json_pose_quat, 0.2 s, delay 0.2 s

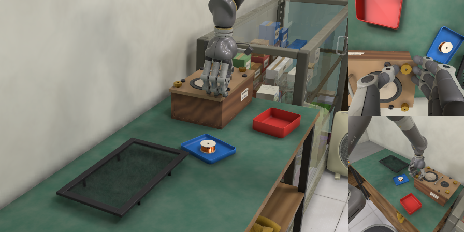R 573 -198 148, 1 3 -100, 29 96 4, 34, tips 0 -29 176, 30 26 178, 0 28 179, -30 26 178. Base. Camera 378 1218 683, 22 -88 -41, -97 -24 -1
{"arm": {"position": [0.573, -0.198, 0.148], "rotation": [0.004, 0.146, 0.989, 0.017], "gripper": 0.034, "thumb": [0.000, -0.029, 0.176], "index": [0.030, 0.026, 0.178], "middle": [0.000, 0.028, 0.179], "ring": [-0.030, 0.026, 0.178]}, "base": [0.000, 0.000, 0.000]}

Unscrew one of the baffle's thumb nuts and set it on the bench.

{"arm": {"position": [0.572, -0.197, 0.155], "rotation": [0.008, 0.388, 0.922, 0.016], "gripper": 0.033, "thumb": [0.000, -0.030, 0.176], "index": [0.030, 0.027, 0.178], "ring": [-0.030, 0.027, 0.178]}}
